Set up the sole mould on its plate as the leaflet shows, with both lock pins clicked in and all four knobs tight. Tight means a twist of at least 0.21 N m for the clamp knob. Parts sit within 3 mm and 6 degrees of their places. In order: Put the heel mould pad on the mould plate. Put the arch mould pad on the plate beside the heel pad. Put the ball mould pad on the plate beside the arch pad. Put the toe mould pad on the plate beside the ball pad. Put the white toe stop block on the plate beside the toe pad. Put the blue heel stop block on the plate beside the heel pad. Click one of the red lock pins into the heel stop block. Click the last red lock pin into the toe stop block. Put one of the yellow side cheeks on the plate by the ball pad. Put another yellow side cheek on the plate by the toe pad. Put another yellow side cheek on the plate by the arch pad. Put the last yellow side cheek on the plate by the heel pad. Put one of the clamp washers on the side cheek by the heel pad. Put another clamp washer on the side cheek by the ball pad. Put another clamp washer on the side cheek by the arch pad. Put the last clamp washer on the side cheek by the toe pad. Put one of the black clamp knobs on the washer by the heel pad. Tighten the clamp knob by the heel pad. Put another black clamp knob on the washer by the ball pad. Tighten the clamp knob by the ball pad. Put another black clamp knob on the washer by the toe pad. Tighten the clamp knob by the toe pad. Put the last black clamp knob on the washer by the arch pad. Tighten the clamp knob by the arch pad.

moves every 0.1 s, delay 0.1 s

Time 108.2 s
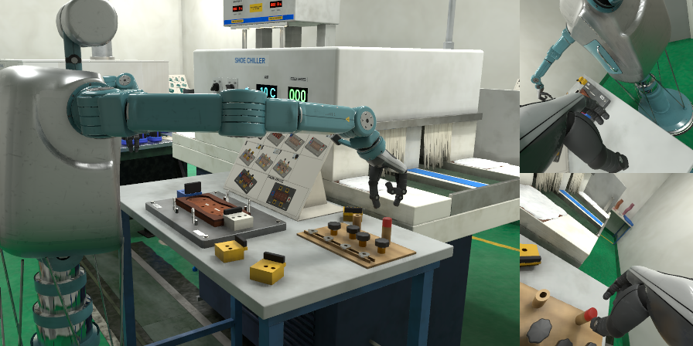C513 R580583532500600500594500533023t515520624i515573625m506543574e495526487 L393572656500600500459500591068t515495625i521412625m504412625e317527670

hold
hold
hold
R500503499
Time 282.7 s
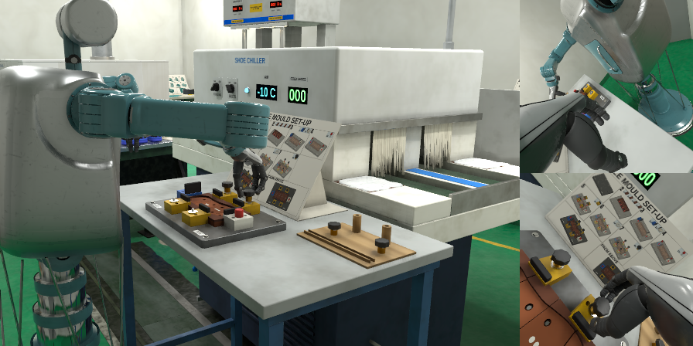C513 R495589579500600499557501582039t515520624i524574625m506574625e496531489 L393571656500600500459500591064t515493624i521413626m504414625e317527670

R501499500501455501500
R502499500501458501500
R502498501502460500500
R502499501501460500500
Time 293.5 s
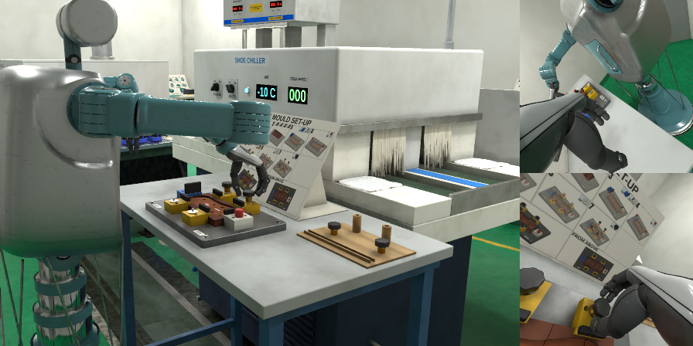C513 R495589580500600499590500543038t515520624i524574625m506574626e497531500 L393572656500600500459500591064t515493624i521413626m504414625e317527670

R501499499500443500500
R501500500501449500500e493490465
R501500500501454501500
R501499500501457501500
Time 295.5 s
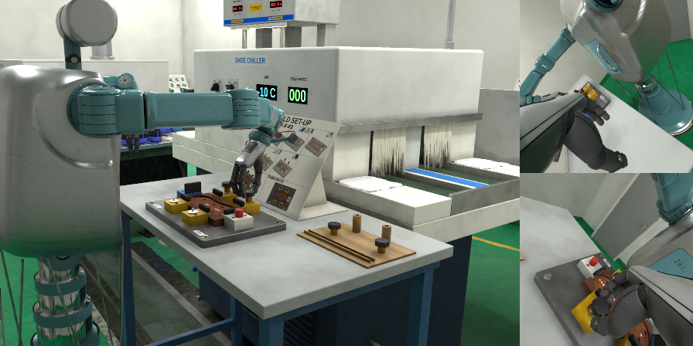C513 R495589581499600501450500414031t515524624i524570625m506570626e490526538 L393572656500600500459500591064t515493624i521413626m504414625e317527670

R501500499499478499500t500503500i500495500m500495499
R500500500500495499500t500503500i500495500m500496500
R500500500500505500500t500503500i499500500m500501500
R501500500500522500500t500501500i499498500m500499500e501502497
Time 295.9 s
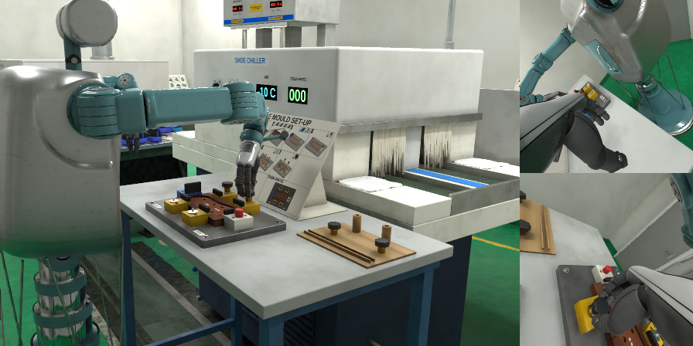C513 R495589580500600500464500407026t515526624i524567626m506566626e490525539 L393571656500600500459500591064t515493624i521413626m504414625e317527670

R501500500500540500500t501508498i499495498m500496498
R501501500500551500500t502515496i499490497m500492497
R501501500500554500500t502512497i499492498m500493498e510505475
R501500500500554500500t502513497i499492498m500493498
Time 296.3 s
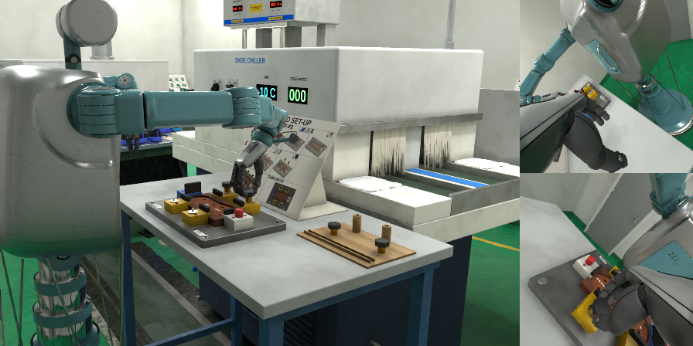C513 R495589580500600500414500449024t514527624i524567625m506566625e493528532 L393572656500600500459500591064t515493624i521413626m504414625e317527670

R501500500500554500500t502515496i499491498m500492498
R501500499501554500500t502517495i498490497m499491497
R501500499501554500500t502518495
R501500499500554500500e503496446
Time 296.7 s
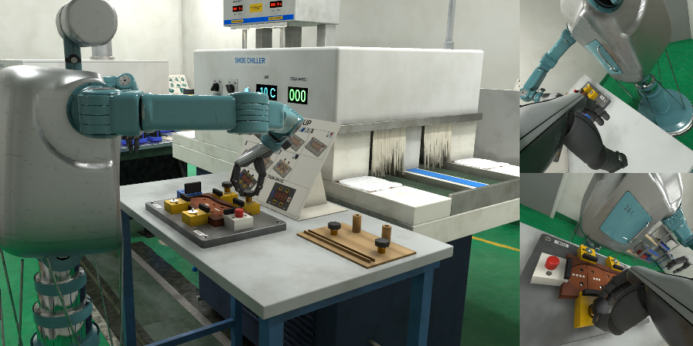C513 R495589580501600500403501526023t514528624i524566625m506565625e497529513 L393572656500600500459500591064t515493624i521413626m504414625e317527670

R501500499500554500500t503518495
R501500499501553500500e496487451
R501500499501553500500
R500500499501547500500
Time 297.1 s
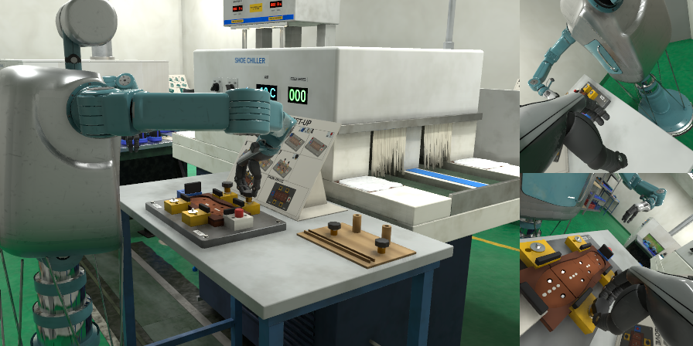C513 R495589580500600499450501586023t515528624i524567625m506565625e496524494 L393572656500600500459500591064t515493624i521413626m504414625e317527670

R500500499501539500500
R500500499500533499500e496479492
R500500499500525500500
R500500500501513500500
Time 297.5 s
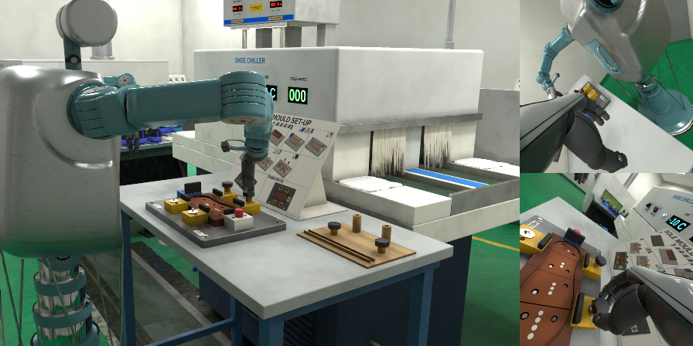C513 R495589580500600499496501600023t514528624i524566625m506565625e495517488 L393572656500600500459500591064t515493624i521413626m504414625e317527670

hold
hold
hold
R500500499499512500500t505527490i498485496m500487494
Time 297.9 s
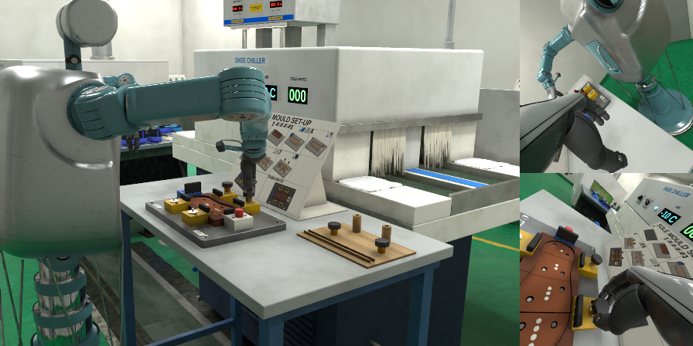C513 R495589580500600500500500600023t514528624i524566625m506565625e495516488 L393572656500600500459500591064t515493624i521413626m504414625e317527670

R500500499499525500500t506533486i498482494m500484492
R500500499500531500500t506535485i497480493m500482492
R500500499501531500500
R500500500501531500500
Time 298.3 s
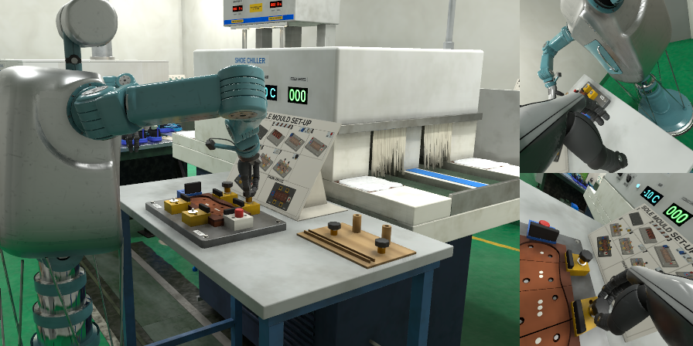C513 R495589580500600500538500593021t511529624i525565625m508566625e495517489 L393572656500600500459500591064t515493624i521413626m504414625e317527670

R500500500500532500500e504504513
R500500499500532500500t512534485i497482494m498481491
R500500499500532500500
R500500499499531500500e504499525
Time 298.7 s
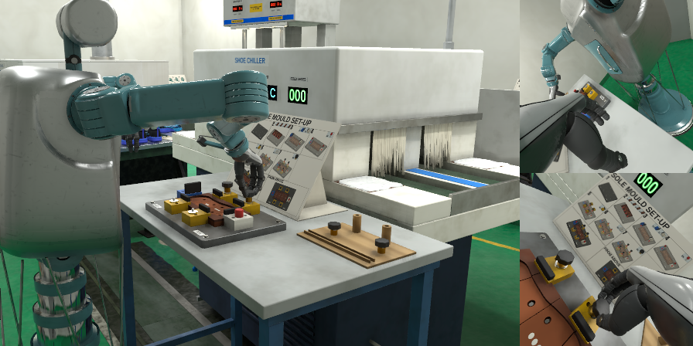C513 R495589580500600501574499567020t508529623i526564625m508566625e496519495 L393572656500600500459500591064t515493624i521413626m504414625e317527670

R500500499499529500500t515535485m497479491
R500500499500519500500
R500500498500509500500t518534485i495484494
Rt520535485
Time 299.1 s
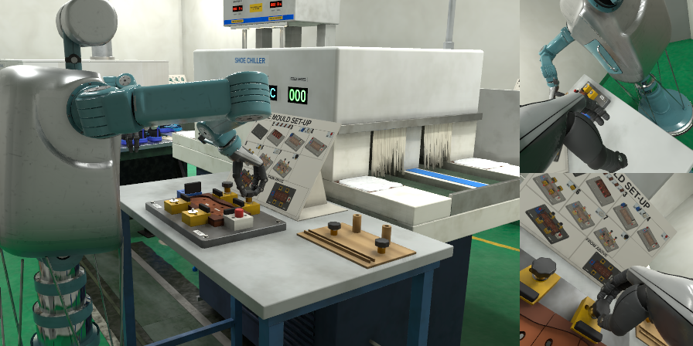C513 R495589580501600501589499545019t506530623i526563625m508566625e497519503 L393572656500600500459500591064t515493624i521413626m504414625e317527670

R501500498499501501500
Rt521535484
hold
Rt515527490i496487495m498484493
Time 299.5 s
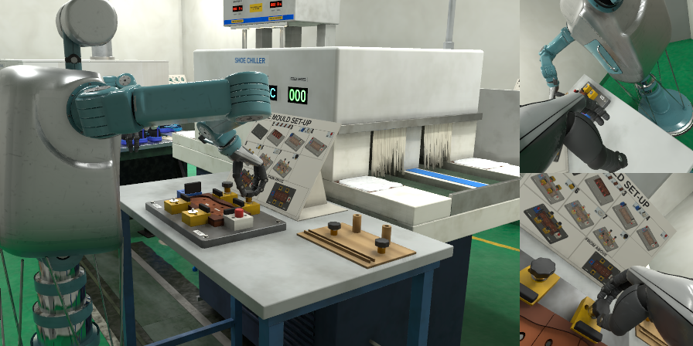C513 R495589580500600501589499545020t508529623i526563625m507566625e497519502 L393572656500600500459500591064t515493624i521413626m504414625e317527670

R500500498t506510498i498495499m499494498
Rt499500500i500501500m500501500
Rt500499500i500501500m501501500
Rt500498500i500502500m501502500
Rt500498500i500501500m500502500
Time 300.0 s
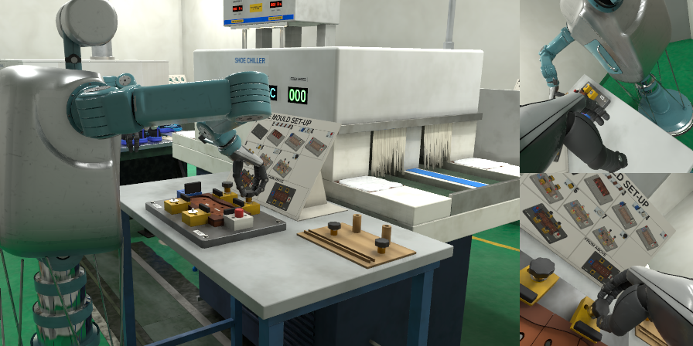C513 R495589580500600500590499544024t507527623i526566625m507568626e497519502 L393572656500600500459500591064t515493624i521413626m504414625e317527670

Rt502494500i499505500m500505500
Rt505489501i500511500m499510500
Rt506491501i499512500m499507500
Rt506495501i498506500
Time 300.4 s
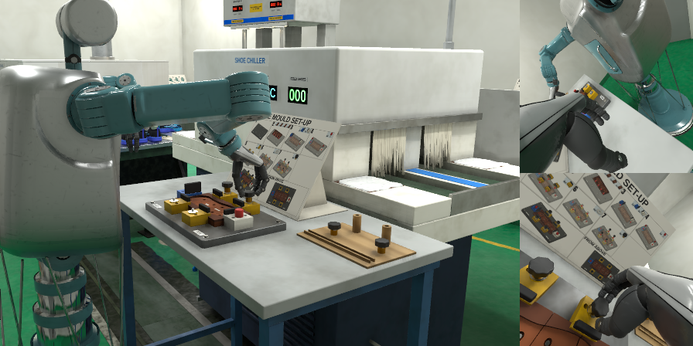C513 R495589579500600500590500544039t510520624i526573626m507575626e497519502 L393572656500600500459500591064t515493624i521413626m504414625e317527670

hold
hold
R500499500t501500500
R500496500t501500500i500499500
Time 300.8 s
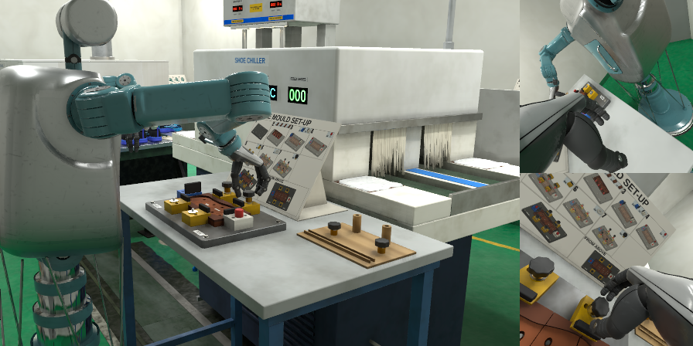C513 R495589579500600500590500544044t514517625i524577626m507577626e497519503 L393572656500600500459500591064t515493624i521413626m504414625e317527670

R500491500
R500483500
R500476500e497485498
R500473500e497483496
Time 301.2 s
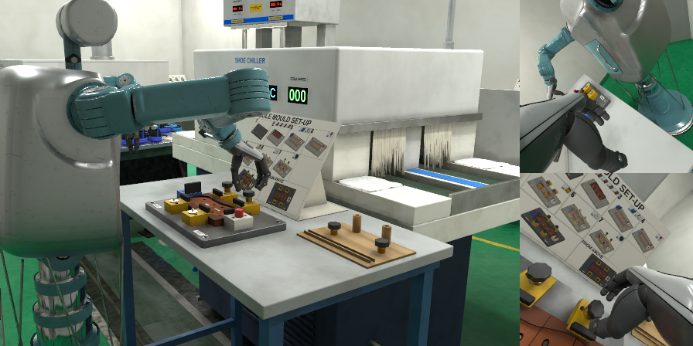C513 R495582579500600500590500544044t515517625i524576626m507577626e496515501 L393572656500600500459500591064t515493624i521413626m504414625e317527670

R500472500e497485495
R500477500e498489497
R500482500e497489498
R500490500e498493500
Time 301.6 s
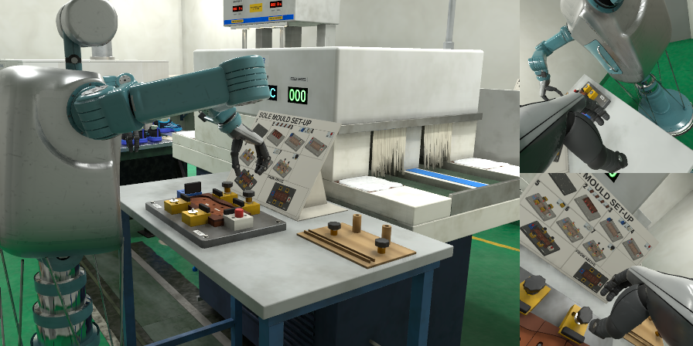C513 R495573579500600500590500544044t515517625i524576626m507577626e495509500 L393572656500600500459500591064t515493624i521413626m504414625e317527670

Re500499499
hold
hold
hold
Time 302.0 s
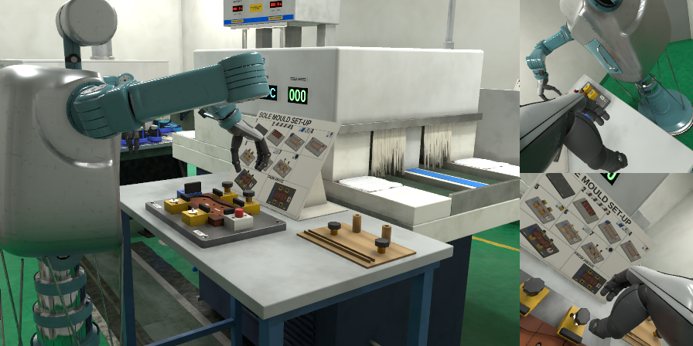C513 R495572579500600500590500544044t515517625i524576626m507577626e495509500 L393572656500600500459500591064t515493624i521413626m504414625e317527670

hold
B499497502
B495488510
B489475521
B484462530
B481453537
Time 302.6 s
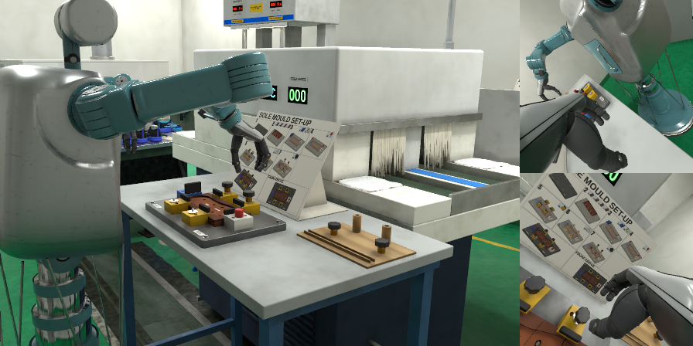C513 R495572577500600500588500548044t515517625i524576626m507577626e500509496 L390572649500600499455500589064t515493624i521413626m504414625e312527656

B479447542
B479445545
B479446544
B481451539
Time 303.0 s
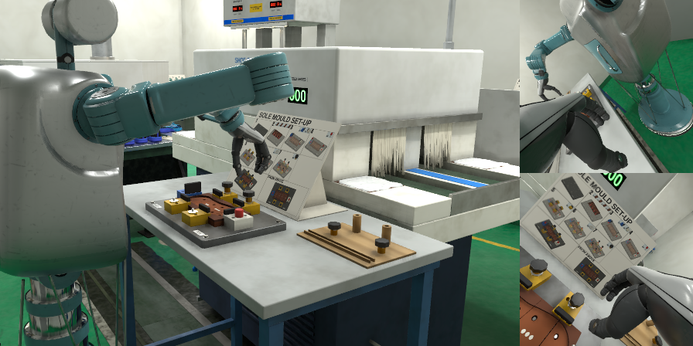C513 R496572568500600500581500559044t515517625i524576626m507577626e512509489 L382572625500600500444500583064t515493624i521413626m504414625e304526622

B484459533
B488470524
B493483514
hold
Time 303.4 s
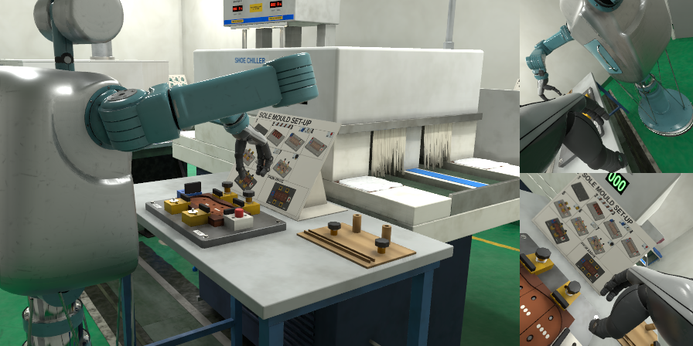C513 R498572561500600500575500566044t515517625i524576626m507577626e519509485 L380571608500600500436500577064t515493624i521413626m504414625e302526602

hold
hold
hold
hold
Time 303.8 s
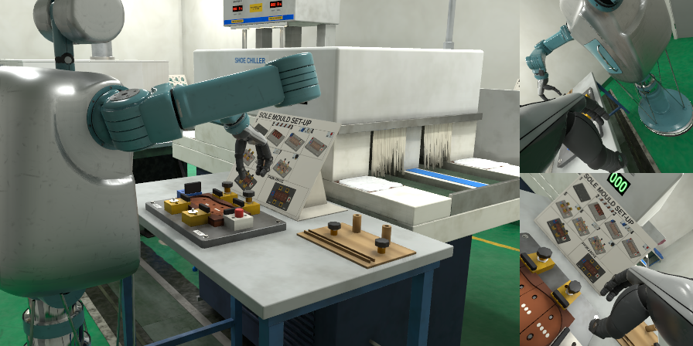C513 R497572562500600500575500566044t515517625i524576626m507577626e519509485 L379572609500600500436500577064t515493624i521413626m504414625e302527602

hold
hold
R508503497500497500500 L500495506500501500500
R518505494500493500500 L499490514500503500500
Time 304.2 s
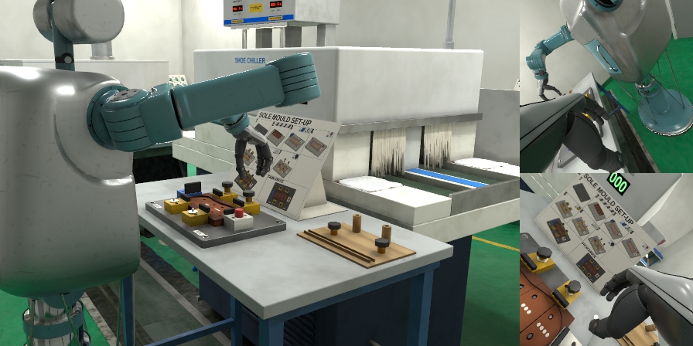C513 R498572562500600500575500567044t515517625i524576626m507577626e519510484 L379571609500600500436500577064t515493624i521413626m504414625e302527603

R528508491500484500500 L499490527500506500500
R534510490500474500500 L498494537500508500500
R537512489500468500500 L498497545500511500500
R537512488500466500500 L498499548500512500500
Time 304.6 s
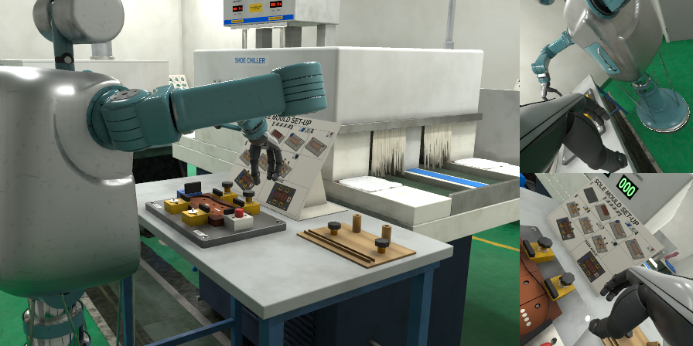C513 R510575558500600499553501585044t515517625i524576626m506577626e522516467 L378568621500600499444501583064t515493624i521413626m504414625e309528609

R536511489500467500500e498506473 L498501546501511501500
R534510490501469500500 L498503542501510501500
R533509490501471499500 L498506533501507501500
R533510490500471499500 L499510522
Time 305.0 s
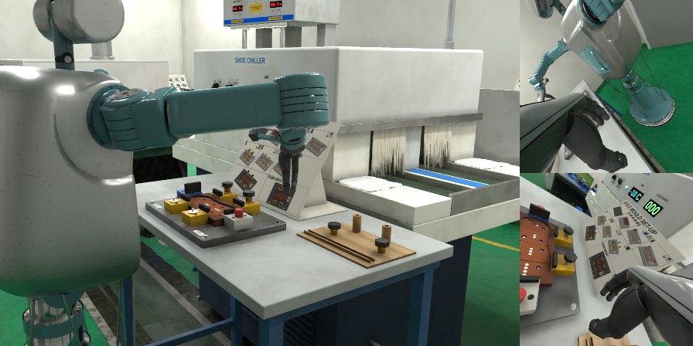C513 R525580554499600500509501600044t515517625i524576626m506577626e521519459 L377568640500600499457501590064t515493624i521413626m504414625e321529616

R533510490500470499500e503519509 L499511513501501501500
R534511489500468500500e504521518 L499507507
R535513489500468500500
R535513490501472500500
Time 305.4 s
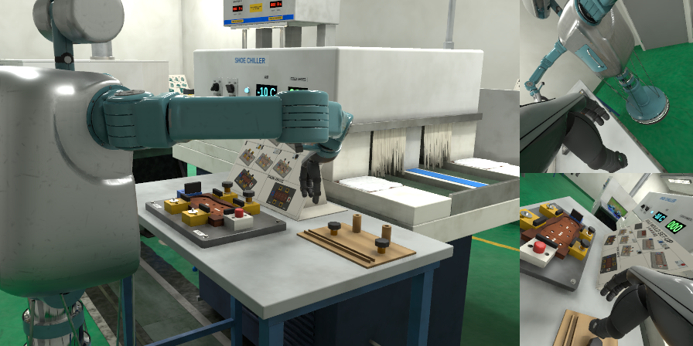C513 R540585550500600499466501594044t515517625i524576626m506577626e522527466 L376572644500600499459500591064t515493624i521413626m504414625e324530617

R530514491500479499500
R519515494500489499500
R509513497
R503507499
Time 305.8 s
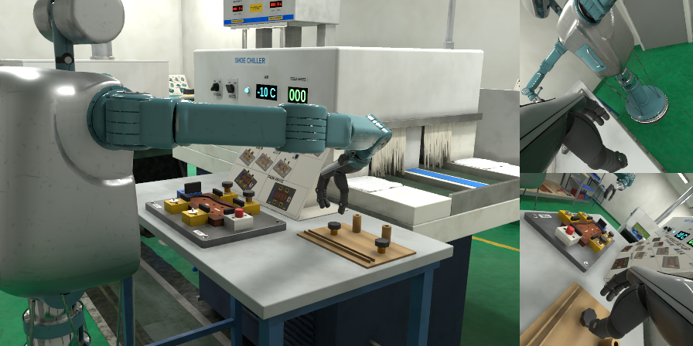C513 R550591547500600500444500583044t515517625i524576626m506577626e522532475 L376572645500600500459500591064t515493624i521413626m504414625e324530617

hold
hold
hold
R501504500
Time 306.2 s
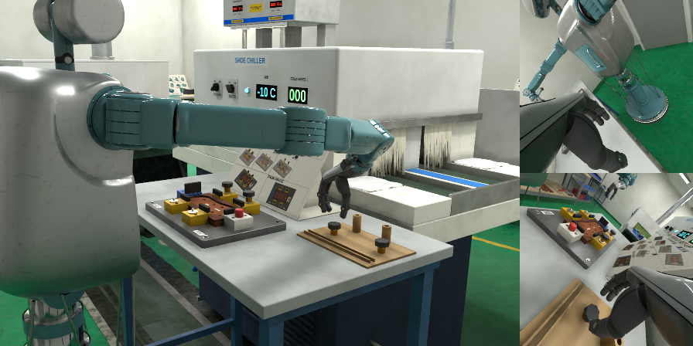C513 R550592547500600500444500583044t515517625i524576626m506577626e522532475 L376572645500600500459500591064t515493624i521413626m504414625e324530617

R501508500
R501511500
R501513500
R500514500
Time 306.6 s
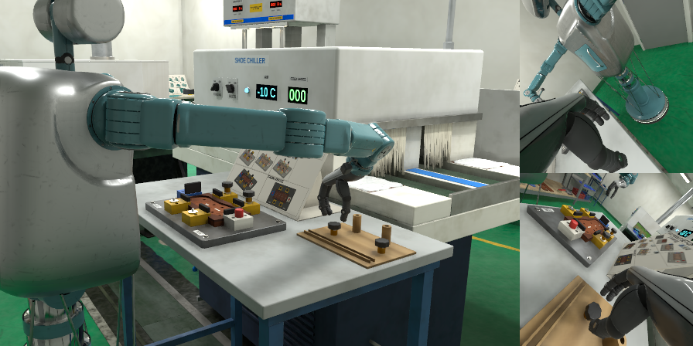C513 R551595547500600500444500583044t515517625i524576626m506577626e522534476 L376572645500600500459500591064t515493624i521413626m504414625e324530617

R500513500t500503500i500497500m500496500
R500510500t500509500i500491500m500491500
R500506501t500503500i500497500m500497500
Rt501507499i499496499m500497499
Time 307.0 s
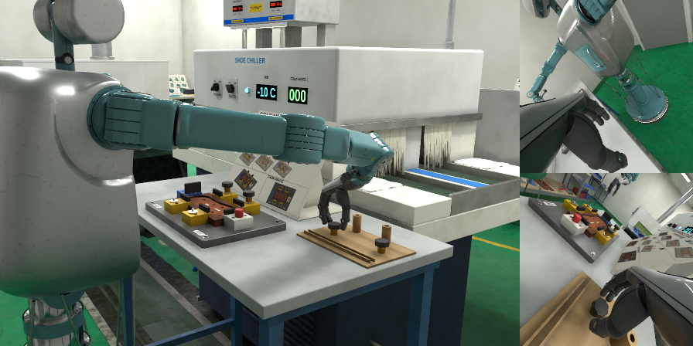C513 R551600547500600500444500583034t515522625i524571626m506571626e522536477 L376572644500600500459500591064t515493624i521413626m504414625e324530617

R500501500t500502500i500497500m500497500
Rt500504500i500495500m500495500
Rt500503500m500495500
Rt500504500i500496500m500496500
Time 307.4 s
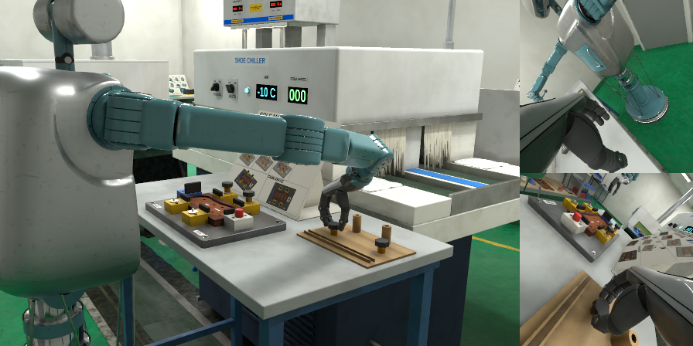C513 R551601547500600500444500583027t515525624i524568626m506568626e522536477 L376572644500600500459500591064t515493624i521413626m504414625e324530617

Rt500506499i499497499m500497499
R500498500t501514496i499494498m500494497
R500490500t502520494i499491497m499492496
R500480500e501487496
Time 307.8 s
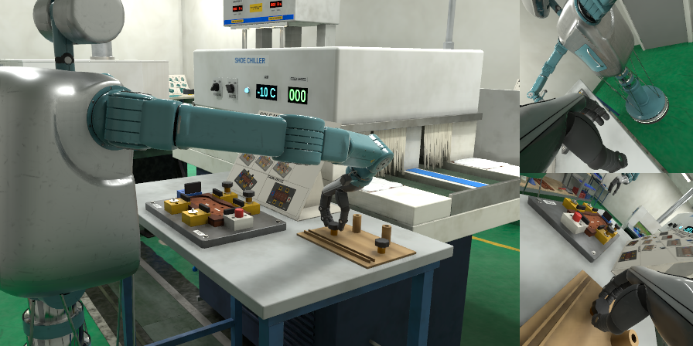C513 R551600547500600500444500583024t515527624i524567625m507566625e522536477 L376572644500600500459500591064t515493624i521413626m504414625e324530617

R499467500500499500500i499489497m499491497
R495460501500497500500m500491497
R482464502500487500500
R468474504500477500500
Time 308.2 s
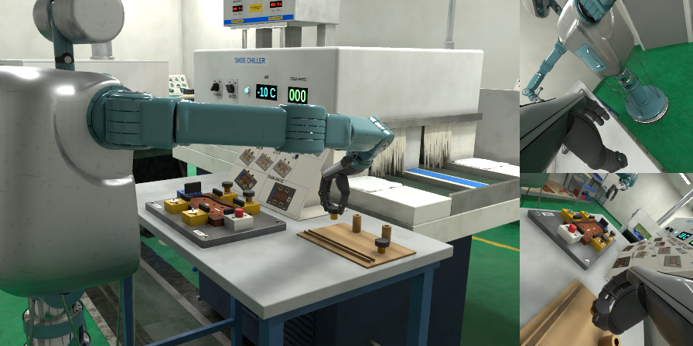C513 R549586547501600500441500581023t515528624i524566625m506565625e522529475 L376572644500600500459500591064t515493624i521413626m504414625e324530617

R461486505500469500500
R460494505500465501500e499495518
R461499505499464501500
R461499505499464500500
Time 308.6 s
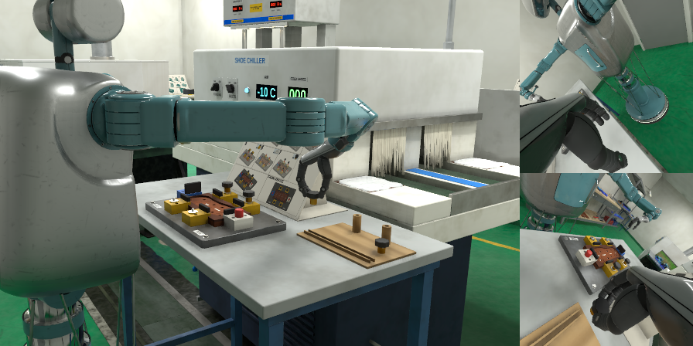C513 R533581548500600501411500546023t515527624i525566625m506565625e522527481 L376572644500600500459500591064t515493624i521413626m504414625e324530617

R460500505500465500500 L500500500
R460500505500465501500
R461500504499464501500e494498523
R461500505500464500500e494496525
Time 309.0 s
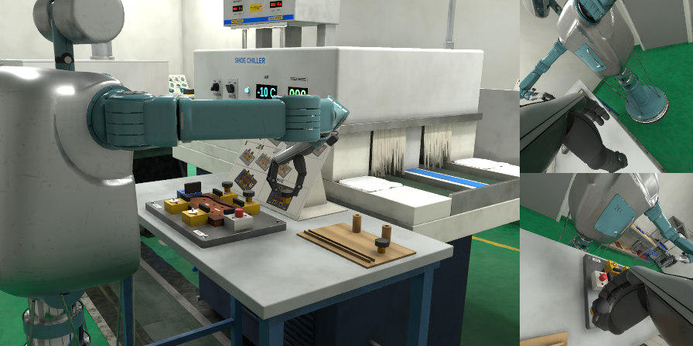C513 R516581550500600501400500495023t515527624i525566625m506565625e520527490 L376572644500600500459500591064t515493624i521413626m504414625e324530617

R461500505500465500500e493497525
R461500505499465500500e491499527
R461500505500465500500e490498528
R461500505500465500500e488498529
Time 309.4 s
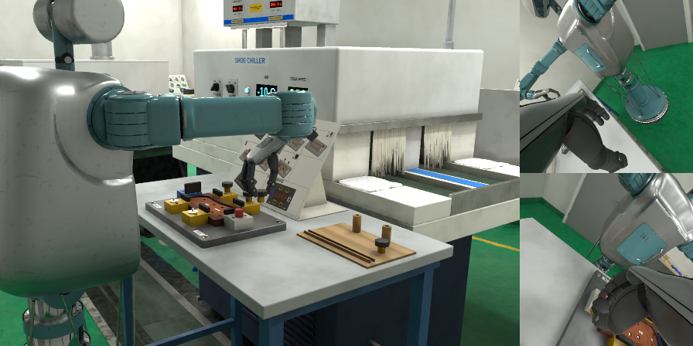C513 R500581552500600500416500446023t515527624i525566625m506565625e516526501 L377572644500600500459500591064t515493624i521413626m504414625e324530617

R461500505500465500500e486496530
R461499505500464501500e483488532
R461500504499465501500e480479531
R461500504499465500500e477482532
